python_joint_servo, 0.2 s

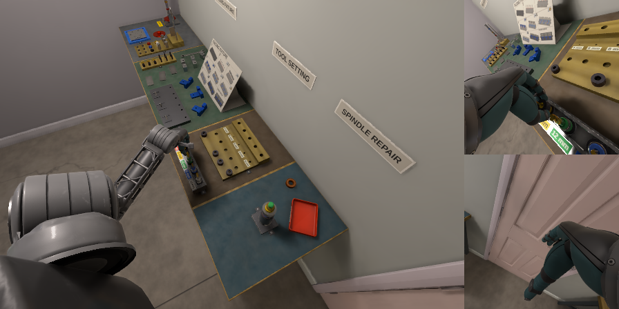R joints -1 70 49 135 85 -107 31, 344 -400 484, 0 0 -100, 100 0 0, 96, tips 15 -12 123, 21 106 124, 4 106 125, -13 107 122. L joints -30 9 46 119 10 -69 30, 247 611 66, 0 0 -100, -47 -88 0, 18, tips 15 -30 124, 24 -62 125, 6 -63 125, -10 -40 63. Torso joints 689. Base. Head 63 56. Camera 192 63 782, 25 50 -83, 89 -45 0
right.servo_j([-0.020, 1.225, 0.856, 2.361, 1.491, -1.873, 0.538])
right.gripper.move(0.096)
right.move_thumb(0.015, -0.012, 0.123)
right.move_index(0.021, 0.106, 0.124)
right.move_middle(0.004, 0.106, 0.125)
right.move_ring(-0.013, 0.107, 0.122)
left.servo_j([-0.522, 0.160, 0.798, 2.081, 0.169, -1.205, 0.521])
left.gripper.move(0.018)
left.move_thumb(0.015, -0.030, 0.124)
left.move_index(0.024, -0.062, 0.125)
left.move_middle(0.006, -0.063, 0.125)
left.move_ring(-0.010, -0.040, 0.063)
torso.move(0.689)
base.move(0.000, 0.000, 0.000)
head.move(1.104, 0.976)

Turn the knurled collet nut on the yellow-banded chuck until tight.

right.servo_j([-0.021, 1.223, 0.857, 2.364, 1.491, -1.874, 0.539])
left.servo_j([-0.612, 0.221, 0.816, 2.063, 0.364, -1.106, 0.355])
left.gripper.move(0.003)
left.move_thumb(0.017, -0.054, 0.116)
left.move_index(0.022, -0.050, 0.121)
left.move_middle(0.006, -0.050, 0.120)
left.move_ring(-0.010, -0.040, 0.060)
